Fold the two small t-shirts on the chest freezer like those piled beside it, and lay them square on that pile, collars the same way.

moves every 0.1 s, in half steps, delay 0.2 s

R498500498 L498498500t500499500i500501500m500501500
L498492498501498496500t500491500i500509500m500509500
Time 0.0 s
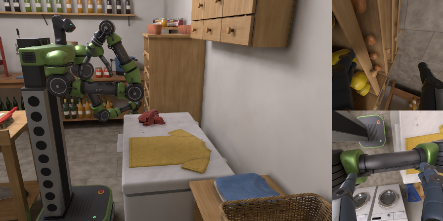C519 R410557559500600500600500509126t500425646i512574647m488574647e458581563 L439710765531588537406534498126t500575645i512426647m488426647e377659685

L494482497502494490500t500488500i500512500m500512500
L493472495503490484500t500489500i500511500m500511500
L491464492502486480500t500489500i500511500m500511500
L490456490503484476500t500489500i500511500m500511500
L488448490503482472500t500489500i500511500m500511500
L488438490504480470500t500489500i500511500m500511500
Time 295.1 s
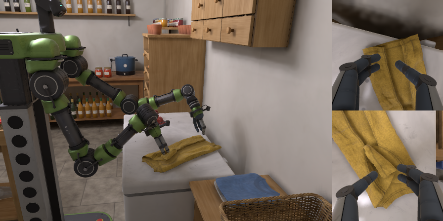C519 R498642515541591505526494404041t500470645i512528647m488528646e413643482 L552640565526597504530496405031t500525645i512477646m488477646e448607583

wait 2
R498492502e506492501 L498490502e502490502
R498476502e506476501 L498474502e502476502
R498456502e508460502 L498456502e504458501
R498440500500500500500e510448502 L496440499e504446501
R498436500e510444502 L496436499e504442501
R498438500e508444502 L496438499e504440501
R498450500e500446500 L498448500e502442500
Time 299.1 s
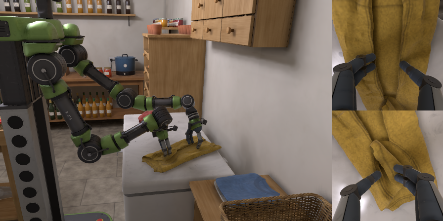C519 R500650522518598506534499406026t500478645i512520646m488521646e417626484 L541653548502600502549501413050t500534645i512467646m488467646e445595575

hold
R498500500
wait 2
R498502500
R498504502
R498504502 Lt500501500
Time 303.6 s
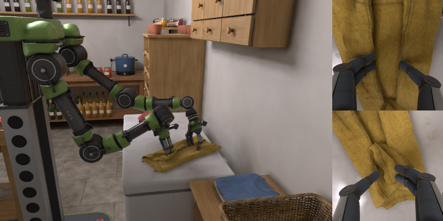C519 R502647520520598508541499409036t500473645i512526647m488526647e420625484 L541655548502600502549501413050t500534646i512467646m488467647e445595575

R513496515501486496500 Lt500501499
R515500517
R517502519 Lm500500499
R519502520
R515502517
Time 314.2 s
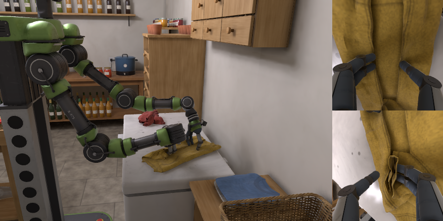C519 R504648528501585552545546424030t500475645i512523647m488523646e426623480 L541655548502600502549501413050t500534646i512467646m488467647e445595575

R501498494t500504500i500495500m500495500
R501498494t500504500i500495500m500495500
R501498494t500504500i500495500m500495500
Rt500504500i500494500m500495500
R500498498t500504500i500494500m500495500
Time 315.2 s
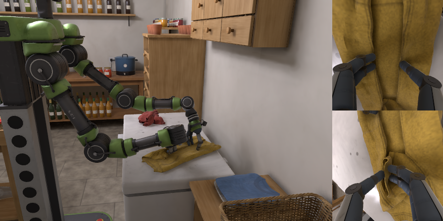C519 R506648526501585552545546424003t500487645i512507647m488508647e428622479 L541655548502600502549501413050t500534646i512467646m488467647e445595575

Rt500505500i500494500m500495500 Lt500501500
Rt500505500m500495500
Rt500506499i500496499m500495499
Rt500507497i500494497m500495498 Lm500499500
Rt500518491i500485492m500486493
Rt500527484i500478487m500478488
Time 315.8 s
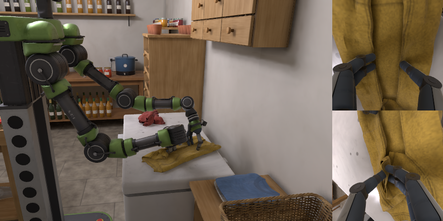C519 R506648526501585552545546424000t500493646i512502647m488504647e428622479 L541655548502600502549501413050t500534645i512467646m488467647e445595575

Rt500529482i500476486m500476486
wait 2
R500498498
R503498494 Lt500499500
R508498489502500502500
R509498487
R510496488504500503500
R510496488
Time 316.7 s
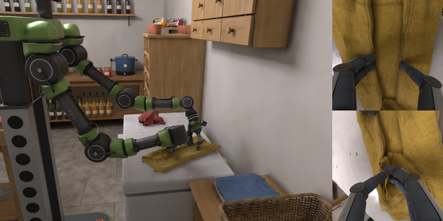C519 R506648525500585552545547424000t500493645i512502647m488504647e428622479 L541655548502600502549501413050t500534645i512467646m488467647e445595575

R510496488 Lt500501500
R508498489502500500500
Lm500501500
hold
hold
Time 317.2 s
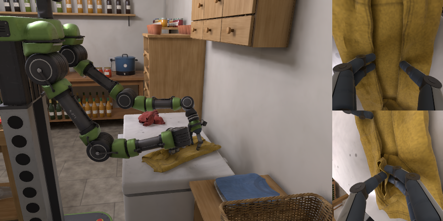C519 R509648522499584554545549425000t500493645i512502647m488504647e431621478 L541655548502600502550501413050t500534645i512467646m488467647e445595575

hold
R500498500502502500500
R504498499502504500500 Lm500499500
R507498495504506501500
R509498494504506501500
R512498492504508501500
R512498492504508501500
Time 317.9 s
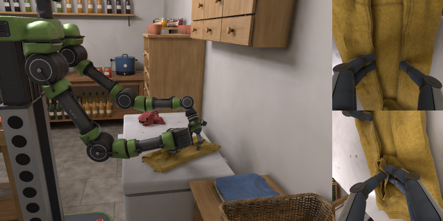C519 R510648522500583555543550425000t500493645i512502647m488504647e431621477 L541655548502600502549501413050t500534645i512467646m488467647e445595575

R514498492504508501500
R514498490506508501500
R516500491
R516504491502504500500 Lt500499500
R516506491
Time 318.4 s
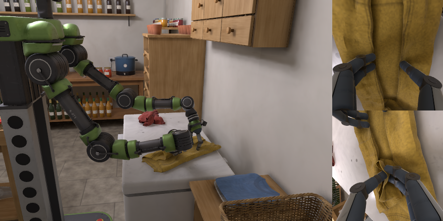C519 R513648520502581558538553424000t500493645i512502647m488504647e432620476 L541655548502600502549501413050t500534645i512467646m488467647e445595575

R514510490
R512510492
R509510494
Lt500501500m500500501
R500502498
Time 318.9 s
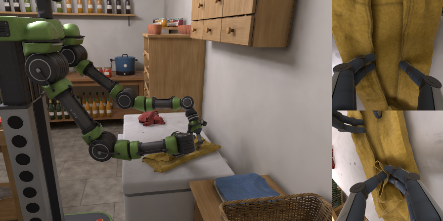C519 R517649518503581558537553424000t500493645i512502647m488504647e435618475 L541655548502600502549501413050t500534645i512467646m488467647e445595575

hold
R498498500
Lm500500499
hold
R497498504498500500500
R493498505494500497500
R490498508489500494500
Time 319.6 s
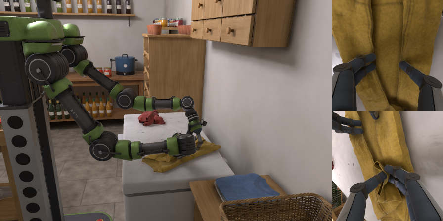C519 R517650517503581558537553424000t500493645i512502647m488504647e435618475 L541655548502600502549501413050t500534645i512467646m488467646e445595575

R486498511485500493500
R486496511483500493500
R488496512485500493500
R490498510489500494500
hold
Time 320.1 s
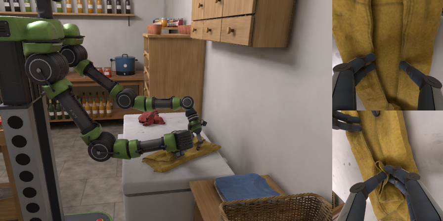C519 R515650519507586550539544419000t500493645i512502647m488504647e432620477 L541655548502600502549501413050t500534645i512467646m488467646e445595575

hold
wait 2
Rt500523486i500481489m500481489
Rt500506494i500499496m500498495
Rt500484500i500518500m500514499 Lt500500501
Rt500480501i500523501m500520500
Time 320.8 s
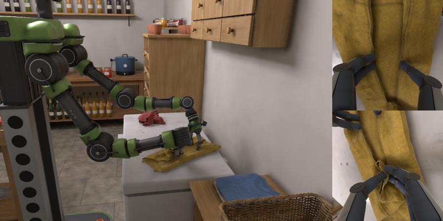C519 R515650520508587548540541418000t500493645i512502647m488504647e431621478 L541655548502600502549501413050t500534645i512467646m488467646e445595575

Rt500473502i500527501m500528501
Rt500485501i500517500m500518501
Rt500494500m500509500
Ri500503500
Lt500500499
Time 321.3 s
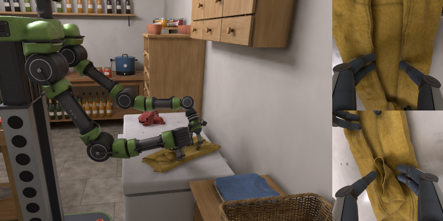C519 R515650520508587548540541418045t500468646i512529646m488530647e431621478 L541655548502600502549501413050t500534646i512467646m488467646e445595575

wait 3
R498498500498500498500
R498498500494500497500
R498496502491500496500
R496496501489500494500
R496494501487500493500
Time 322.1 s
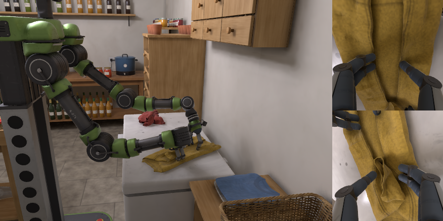C519 R515650520509588546540539417045t500469646i512530647m488530647e431621478 L541655548502600502549501413050t500534645i512467646m488467646e445595575

R496494501485500493500 Lt500501500
R496490501483500491500 Lm500500501
R496488501483500491500
R494482501483500491500
R492476500481500490500 Lt500500501
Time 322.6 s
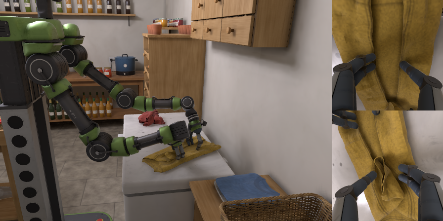C519 R515649519514592538542529414045t500469646i512530647m488530647e430621479 L541655548502600502549501413050t500534645i512467646m488467647e445595575

R488470500481500490500
R484470501481500490500
R482474501481500490500 Lm500499499
R478480498483500493500
R472486495483500493500
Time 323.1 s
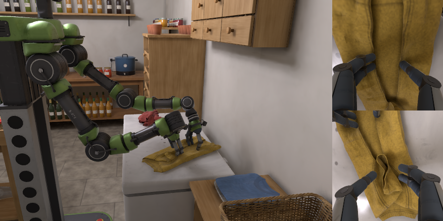C519 R513644519521595525544514411045t500469646i512530647m488530647e428622481 L541655548502600502549501413050t500534646i512467646m488467647e445595575

R467490494485500493500
R463492493487500493500 Lt500500499
R461496491491500494500
R469498492493500497500
R481498494
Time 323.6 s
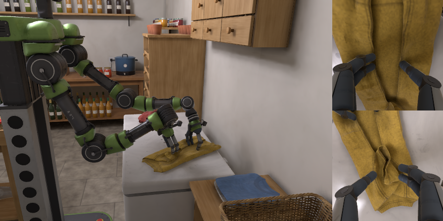C519 R507642517525596515544503410045t500469646i512530647m488530647e422625482 L541655548502600502549501413050t500534645i512467646m488467646e445595575

R490498498 Lm500500501
hold
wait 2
R503502505498500500500 Lt500501501
R509506508496500499500
R512510510494500499500
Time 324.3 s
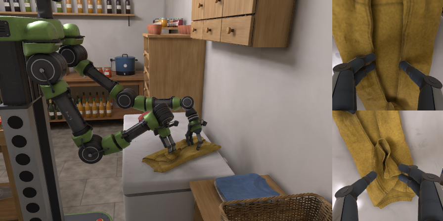C519 R504642516526596513544501410045t500469646i512530647m488530647e420626482 L541655548502600502550501413050t500534645i512467646m488467647e445595575

R512514510492500498500
R509518508492500498500
R503522505 Lm500500499
R500524502
R498524502 Lt500500499
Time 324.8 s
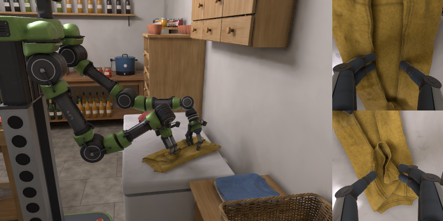C519 R507645518526596509544496410045t500469646i512530647m488530647e421625483 L541655548502600502549501413050t500535646i512467646m488467647e445595575

R498522502
R498520502
hold
R498506500
Lt500500501m500500501
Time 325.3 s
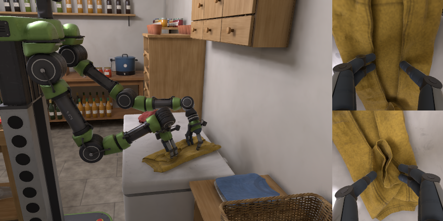C519 R507650518527596508544496410045t500469646i512530647m488530647e420626483 L541655548502600502549501413050t500534645i512467646m488467646e445595575

hold
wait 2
R500498498t500503500i500497500m500498500
R503498494t500505500i500495500m500495500
R503498493t500505500i500495500
R502498492t500505500i500495500m500495500
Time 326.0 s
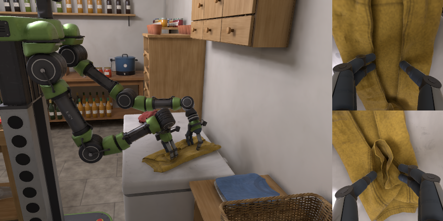C519 R507650518527596508544496410042t500470646i512529647m488529647e420626483 L541655548502600502549501413050t500534646i512467646m488467647e445595575

R502498492t500505500i500495500m500495500
R502498492t500505500i500495500m500495500
R502498492t500505500i500495500m500495500
R502496492t500505500i500495500m500495500 Lm500499499
R503496494t500505500i500495500m500495500
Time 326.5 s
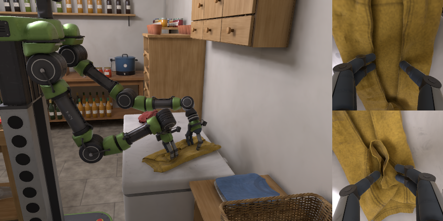C519 R508650516527596509544496410029t500477646i512522647m488523647e420625483 L541655548502600502549501413050t500534646i512467646m488467647e445595575

R503494494t500505500i500495500m500495500
R501494496t500505500i500495500m500495500 Lt500500499
Rt500505500i500495500m500495500
R498494500t500505500i500495500m500495500 Lm500500501
Rt500505500i500495500m500495500
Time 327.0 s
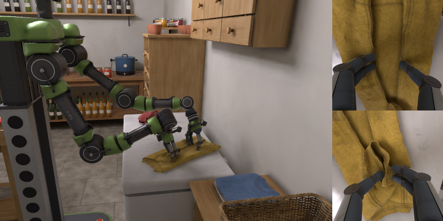C519 R509650515527596508544496410013t500485646i512515647m488515647e421625482 L541655548502600502549501413050t500534645i512467646m488467646e445595575

R498494500t500505500i500495500m500495500
Rt500505500i500495500m500495500
Rt500505500i500495500m500495500 Lt500500501
Rt500505500i500495500m500495500
R498498502t500506500i500494500m500494500
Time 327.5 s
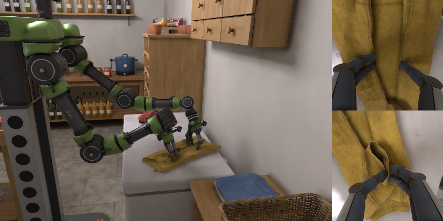C519 R509649515527596508544496410000t500492646i512508647m488508647e421625482 L541655548502600502549501413050t500534645i512467646m488467647e445595575

Ri500493499m500493499
R498496500506500501500t500508496i500493497m500493497
R500494498511500504500t500520489i500484492m500484492
R501494494517500507500t500529482i500476487m500477487
R501494494521500508500t500532480i500474486m500475486
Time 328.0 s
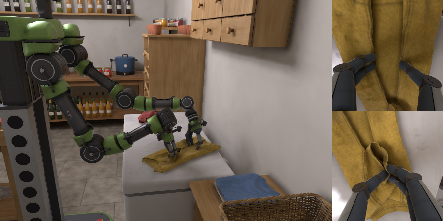C519 R509649515527596509544496410000t500493648i512506648m488506648e421625482 L541655548502600502549501413050t500534646i512467646m488467647e445595575

R501494494523500508500t500531480
R501494496521500508500i500475486
hold
R498496498
hold
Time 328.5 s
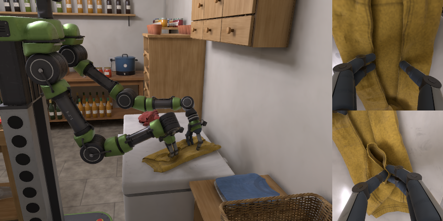C519 R509648514521595524544512411000t500495646i512505648m488505647e423624480 L541655548502600502549501413050t500534646i512467646m488467647e445595575

hold
hold
R500498498506500503500
R503500496511500506500
R505500493517500507500
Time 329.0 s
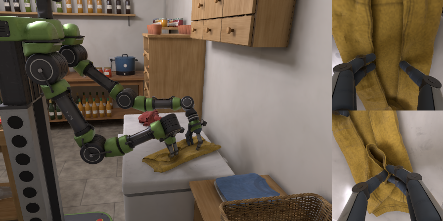C519 R509648514520595525544514411000t500495646i512505648m488505647e423624479 L541655548502600502549501413050t500534646i512467646m488467647e445595575

R508500491520500510500
R509500487522500510500 Lt500500499
R510500488524500513500
R511500486526500513500 Lm500500499
R513502486528500513500
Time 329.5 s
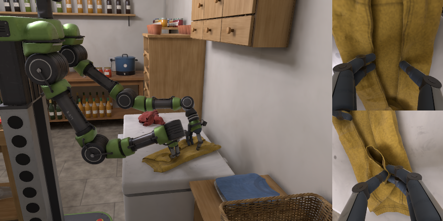C519 R511648512513591539542530414000t500495646i512505648m488505647e427623477 L541655548502600502549501413050t500534645i512467646m488467647e445595575

R511508486526500513500
R510510488524500511500
R508512489520502510500 Lt500500501m500500501
R506512491517502507500
R503506494511500504500
